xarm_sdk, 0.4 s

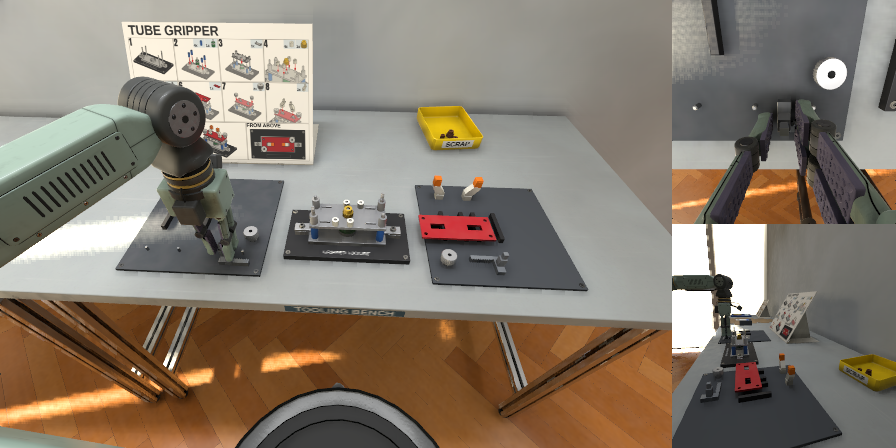R 580 206 893, 0 0 -100, -4 -100 0, 21. Base. Camera 236 1 1319, 68 1 -73, 1 -100 0
arm.set_servo_cartesian([579.9, 205.7, 892.6, 179.8, 0.2, -2.5])
arm.set_gripper_position(151)
base.move(0.0, 0.0, 0.0)

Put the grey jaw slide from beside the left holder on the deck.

arm.set_servo_cartesian([579.9, 205.8, 889.6, 179.9, 0.1, -2.5])
arm.set_gripper_position(52)
